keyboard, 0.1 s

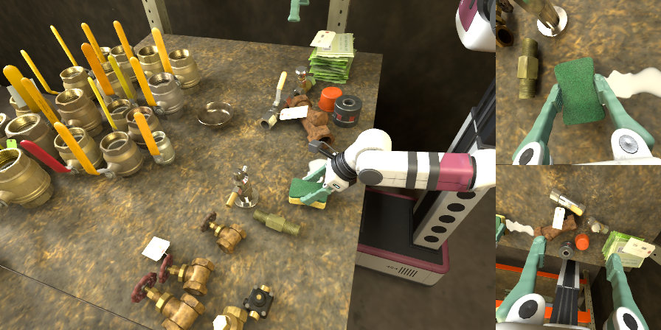R 116 333 876, 0 100 0, 34 0 94, 100. L 111 632 473, -55 82 14, 26 0 97, 49. Camera 677, -6 74 67, 100 8 0

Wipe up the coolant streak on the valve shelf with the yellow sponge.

L> x1
